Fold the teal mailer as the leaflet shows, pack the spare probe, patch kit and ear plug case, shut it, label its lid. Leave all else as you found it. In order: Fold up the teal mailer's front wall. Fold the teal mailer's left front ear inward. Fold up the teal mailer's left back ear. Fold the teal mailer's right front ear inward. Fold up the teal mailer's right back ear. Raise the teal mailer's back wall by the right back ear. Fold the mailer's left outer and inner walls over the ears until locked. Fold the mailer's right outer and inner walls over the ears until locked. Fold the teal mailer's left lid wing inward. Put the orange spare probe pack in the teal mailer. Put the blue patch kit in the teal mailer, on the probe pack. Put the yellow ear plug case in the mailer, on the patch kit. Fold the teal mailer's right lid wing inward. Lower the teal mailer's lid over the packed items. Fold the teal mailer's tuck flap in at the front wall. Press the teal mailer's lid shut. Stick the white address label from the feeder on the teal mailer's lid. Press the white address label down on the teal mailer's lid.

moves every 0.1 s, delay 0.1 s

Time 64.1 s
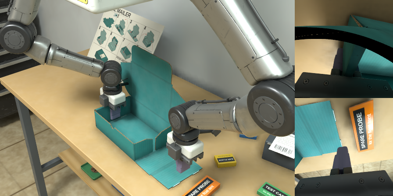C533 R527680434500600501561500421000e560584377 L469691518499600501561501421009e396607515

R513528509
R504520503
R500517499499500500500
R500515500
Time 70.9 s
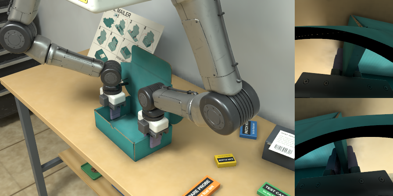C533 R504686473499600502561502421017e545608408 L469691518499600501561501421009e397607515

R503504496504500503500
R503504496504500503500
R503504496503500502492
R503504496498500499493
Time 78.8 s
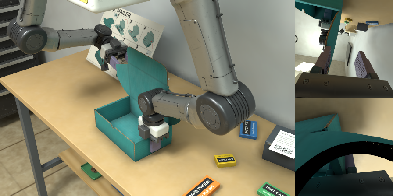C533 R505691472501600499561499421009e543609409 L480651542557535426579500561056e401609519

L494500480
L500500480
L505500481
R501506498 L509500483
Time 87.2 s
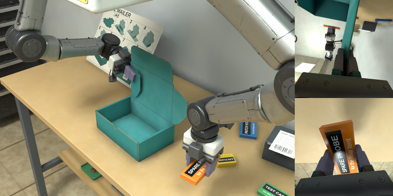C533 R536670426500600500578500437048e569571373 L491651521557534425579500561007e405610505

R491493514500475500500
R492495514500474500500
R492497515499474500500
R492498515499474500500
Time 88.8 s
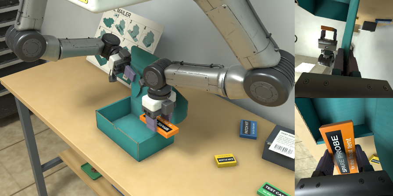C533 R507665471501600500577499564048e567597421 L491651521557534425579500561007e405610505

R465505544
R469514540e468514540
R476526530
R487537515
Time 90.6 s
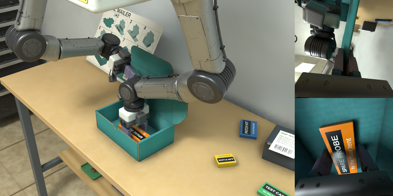C533 R489694495500600500577500563062e541610444 L491651521557534425579500561007e405610505

R500488500e507497502
R500466500e516494501
R502451499
R504447495
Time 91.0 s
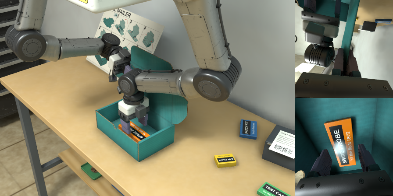C533 R489684495500600501577499563062e544609444 L491651521557534425579500561007e405610505

R513455484499500500500
R526470468
R536484455e537483460
R539493449e537479453
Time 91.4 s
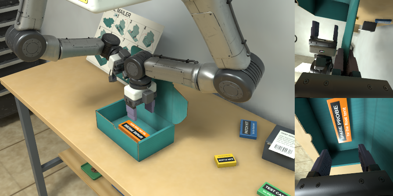C533 R497667485500600500577500563062e556604436 L491651521557534426579500561007e405610505

R541497448e534475449
R540498448e530471448
R543498453500502500500e527467451
R549499461500505500500
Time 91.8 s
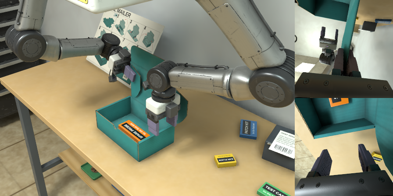C533 R514665463500600500578500563062e571594415 L491651521557534426579500561007e405610505

R555501479500511500504
R557504504500517500500
R557506523500522500508
R556506532500524500500e511491512
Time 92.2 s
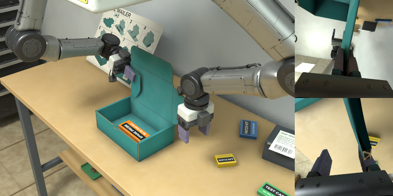C533 R538666457500600500589500546062e579580400 L491651521557534425579500561007e405610505

R555506534500524500512e510494518
R555506536500523499500
R554506536500523499504
R553506536500524500500
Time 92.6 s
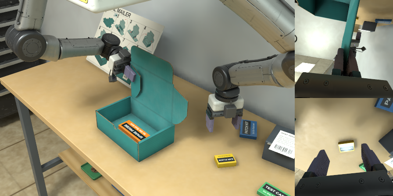C533 R562669472500600500599500512078e583577406 L491651521557534425579500561007e405609505

R554506535500524500504
R554505535500524500500
R542504527500518499500e502502526
R519502512500508499500
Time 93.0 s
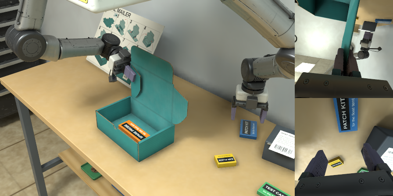C533 R586671487500600500597500476082e584579418 L491651521557534425579500561007e405609505

hold
R499500498
R500500500
R501506505
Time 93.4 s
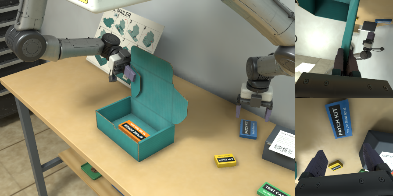C533 R588672489500600500596500473082e585579421 L491651521557534425579500561007e405610505

R504517514
R505524520
R505526521
R504526517
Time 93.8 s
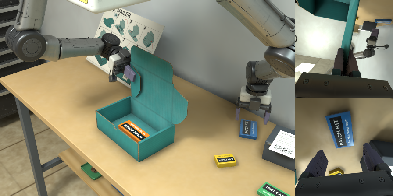C533 R590680495500600499596500473082e582583429 L491651521557534425579500561007e405610505

R503525512
R502525506
R500525502
R499519500
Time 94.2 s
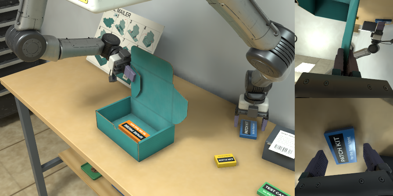C533 R591691499500600499596500473082e576589440 L491651521557534425579500561007e405610505

R500508500
hold
hold
hold
R500500500500500500467
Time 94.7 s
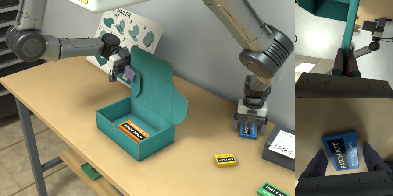C533 R591694499500600500596499473082e572592443 L491651521557534425579500561007e405610505

hold
hold
hold
hold
hold
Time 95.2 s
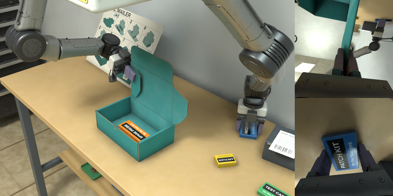C533 R591694499500600500596499473063e572592443 L491651521557534425579500561007e405610505

hold
hold
R500496500
R500477500500500500490
R500456499e528477474
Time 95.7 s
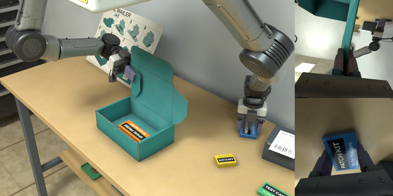C533 R591694499500600500596500473057e573591443 L491651521557534425579500561007e405610505

R499447497500499500500e530472471
R493448494500496501500e525474471
R479459484500491501500
R466472473500486501500
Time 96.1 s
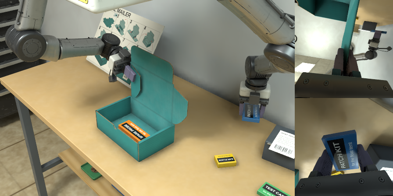C533 R590673498501600500597499475056e584581431 L491651521557534425579500561007e405610505

R456486465499482501500
R452495462499480500500
R451500461500480500500e498497473
R452500462500480501500
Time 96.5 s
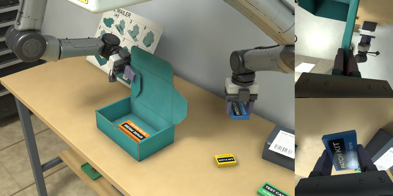C533 R572665485501600500600499500056e586577416 L491651521557534425579500561007e405610505

R452499462500480501500
R452499462499480500500
R452500462499480500500
R452500463500480501500
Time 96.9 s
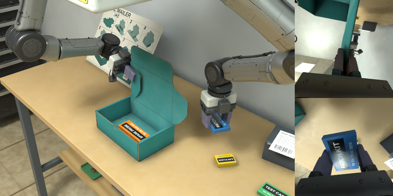C533 R553665471501600500596499527056e583577406 L491651521557534425579500561007e405610505

R450500467500480501500e490508491
R448500477500481500500e488515502
R447500500500486500500e484525518
R449500520499492500500e480532533
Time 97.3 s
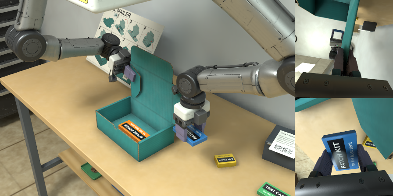C533 R529665455500600500582499558056e579582402 L491651521557534425579500561007e405610505

R455501537500496500500e477533544
R460502545e475530548
R462501548e473527549
R462501548
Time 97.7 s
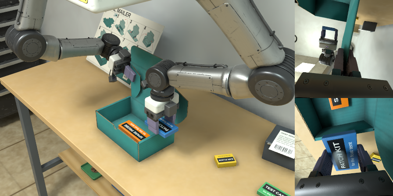C533 R509665469500600500577499564056e569595420 L491651521557534425579500561007e405609505

R463503546
R465508544
R474522532
R484536520
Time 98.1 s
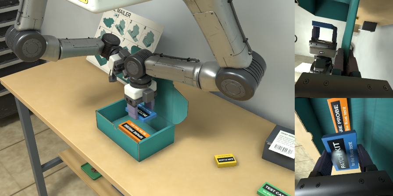C533 R493667490500600500577500564056e555605439 L491651521557534425579500561007e405610505

R494544508e481507510
R499545502
R502533499
R501518498
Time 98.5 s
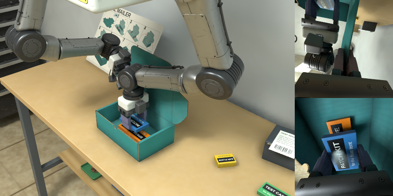C533 R489682495501600500577500564056e545608445 L491651521557534425579500561007e405610505

R501507499
hold
hold
R500500499500500500514
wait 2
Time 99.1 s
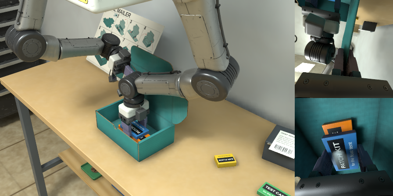C533 R489690495501600500577499564056e543609445 L491651521557534425579500561007e405610505

hold
hold
hold
R500488500
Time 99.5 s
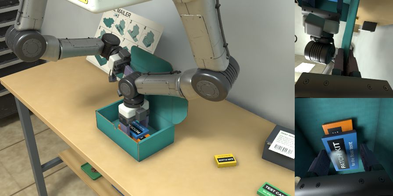C533 R489690495501600500577499564070e543609445 L491651521557534425579500561007e405610505

R500466500
R505452496
R512450487e529488489
R522462473e534486478
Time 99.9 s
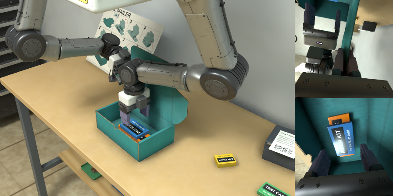C533 R490674494500600500577499564070e549607443 L491651521557534425579500561007e405610505

R533480459e536484463
R539493449e536480452
R541497447e535476448
R542497448e532472448
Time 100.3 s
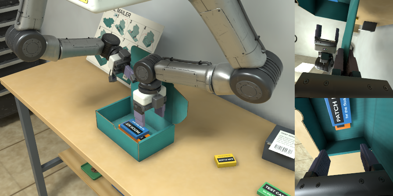C533 R504666475500600500577499564070e564600429 L491651521557534425579500561007e405610505

R543497449500499500500e529467449
R546499456500494500500
R553502467499486500500
R555504482499479500497
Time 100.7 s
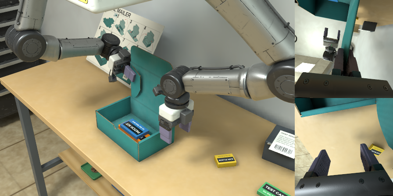C533 R524665455500600500573499569070e577586407 L491651521557534426579500561007e405610505

R552506496500475500500
R548507506500473500500
R547507510500473500500
R546507510500473500500e518478519
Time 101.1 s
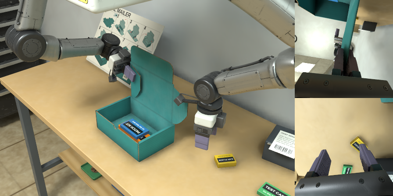C533 R546668453500600500541500591067e586572404 L491651521557534425579500561007e405610505

R545507510499472500500e514482516
R546506511499472500500e509487510
R545507510500472500500e506491506
R535505508500478500500e505493507
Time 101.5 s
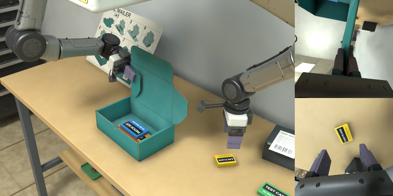C533 R566671458500600500501500600067e592564410 L491651521557534425579500561007e405610505

R516502504500490500500
hold
R500500499500500499500
hold
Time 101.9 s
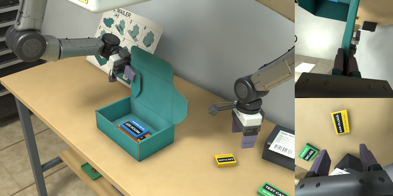C533 R573672459500600500486500599067e594562412 L491651521557534425579500561007e405610505

hold
R490512498
R480523496
R477527496
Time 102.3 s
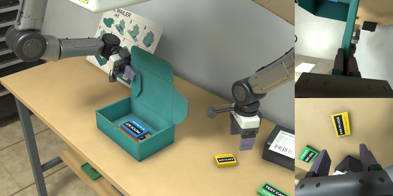C533 R570675459500600500486500599067e593564412 L491651521557534425579500561007e405610505

R480526497
R486525498
R491525498
R496525499
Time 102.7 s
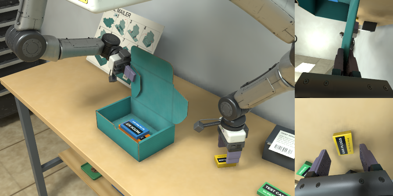C533 R563687458501600500486500599067e588574415 L491651521557534426579500561007e405610505

R499522499
R500513500
R500504500
hold
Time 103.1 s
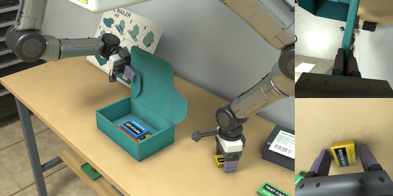C533 R562694457500600500487500599067e584580418 L491651521557534426579500561007e405610505

hold
R500500500500500500466
hold
hold
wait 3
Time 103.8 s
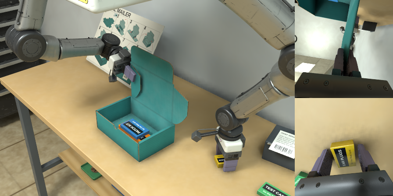C533 R562694457501600500486500599056e584580418 L491651521557534426579500561007e405610505

hold
hold
R500496500
R500477500
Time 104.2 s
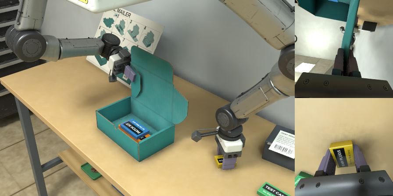C533 R562694457501600500486500599041e584580418 L491651521557534426579500561007e405610505

R500457500500501500490
R498447499500503500500
R492448498500506501500
R482460495500513501500
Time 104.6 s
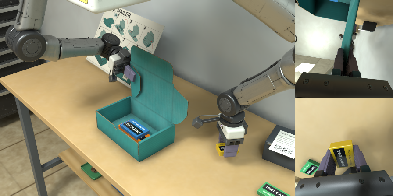C533 R562682457501600500488500599041e589571411 L491651521557534426579500561007e405610505

R473473493500521500500e497497482
R467486492500525500500
R465494492500527500500
R464498491500528500500
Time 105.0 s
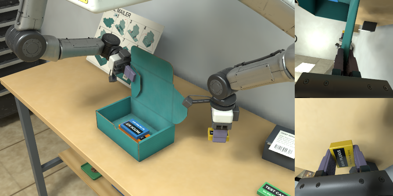C533 R553666455501600500511500599040e588568403 L491651521557534426579500561007e405610505

R464499492500527500500
R462499495500527500500
R460499499500527500500
R455500510500524501500
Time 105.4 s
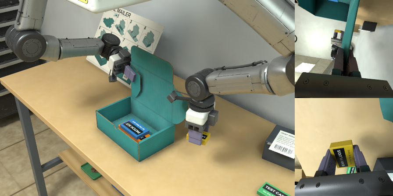C533 R535665452501600500555500584040e581577398 L491651521557534426579500561007e405610505

R451501523500519501500e475536522
R454501536500511500500e475537536
R459501543500504500500e475534544
R462501546500501500500e474530547
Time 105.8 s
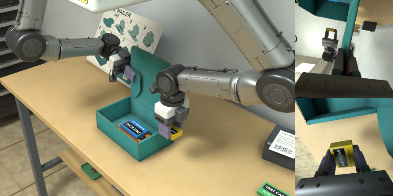C533 R518665459500600500575500566040e570592407 L491651521557534426579500561007e405610505

R462501547e471526548
R462501547e469522548
R463503546e468518546
R469515538
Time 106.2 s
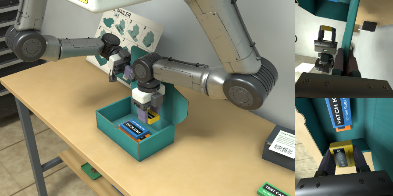C533 R499666482500600500577500564040e558604428 L491651521557534426579500561007e405610505

R477528528
R488539515
R497542505
R501532499
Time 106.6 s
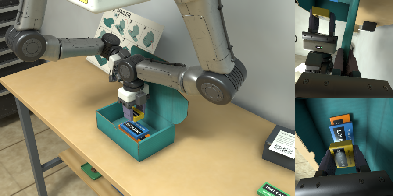C533 R489677495500600499577500564040e545609441 L491651521557534426579500561007e405610505

R501518498
R500507499
hold
R500500500
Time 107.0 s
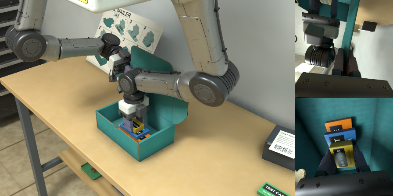C533 R489686495500600500577500564040e542610441 L491651521557534426579500561007e405610505

hold
R500500500500500500513
hold
hold
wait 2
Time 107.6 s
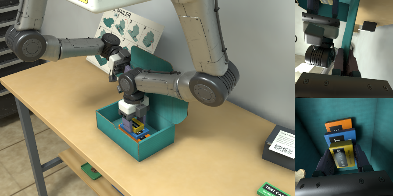C533 R489686495500600500577500564052e542610441 L491651521557534426579500561007e405610505

hold
R500497499
R500478499
R502458498501500501500e519493496
R511455487505500504500
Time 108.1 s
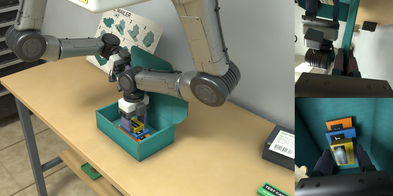C533 R489684495500600500577500564053e543610440 L491651521557534426579500561007e405610505

R521462474510500508500
R529477461514501512500
R535488455516500515500
R537492452518500516500
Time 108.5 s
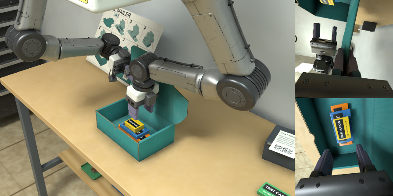C533 R494667488491599511577500564053e559603423 L491651521557534426579500561007e405610505

R538492453519500516503
R538492454519500516500e528446437
R539492460519500517500
R541491480520500517500
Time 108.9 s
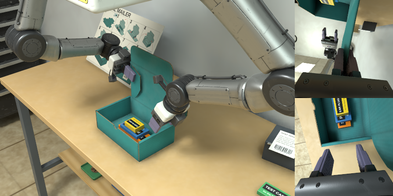C533 R512663465467586540577500564053e573583392 L491651521558534426579500561007e405610505

R543490502520500517500
R542489523519500517500
R541489534518500516500
R539490537518500515500
